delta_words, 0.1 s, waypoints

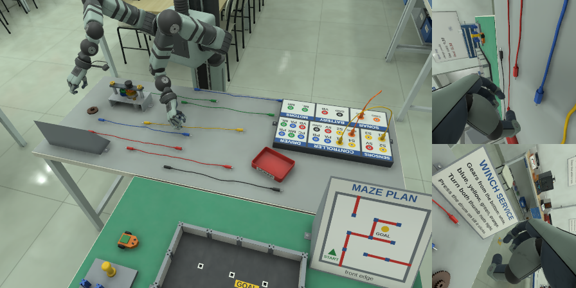R -645 741 1055, -30 94 17, -49 0 -87, 14, tips 15 21 90, 14 58 91, 5 37 62, -9 34 55. L -186 859 931, 67 72 -18, 27 -1 96, 14, tips 14 -21 91, 15 -58 91, 5 -36 62, -9 -34 55. Base. Camera 925, -4 73 69, 100 5 0

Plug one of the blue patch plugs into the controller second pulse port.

R right 1 up 1 tipaway 0 close 1t500501500i500500500m500500499r500500500 L down 17 tipaway 0 close 1t500500500i500500500m500500500r500501500 B500500500
